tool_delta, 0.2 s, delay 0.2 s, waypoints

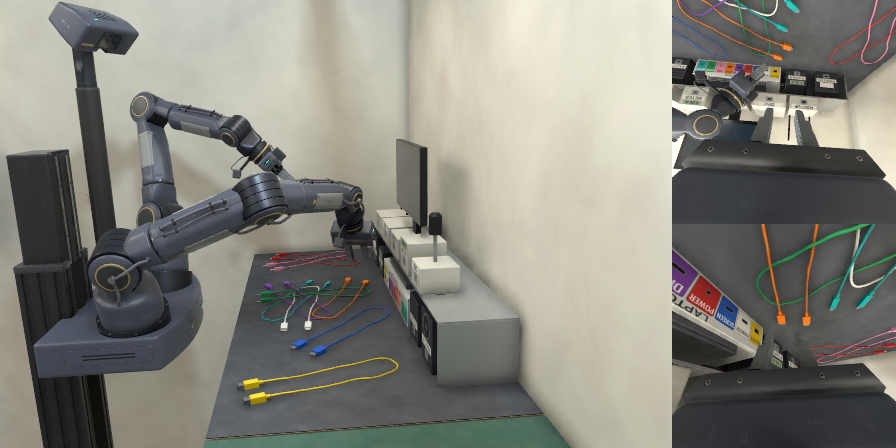R 47 427 1485, 15 86 49, -96 -1 30, 30. L -120 229 1546, 70 71 5, -8 0 100, 30. Base. Camera 521, -1 22 98, 100 4 0

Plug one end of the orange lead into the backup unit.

R486494554496502492500 L500499499 B499500500
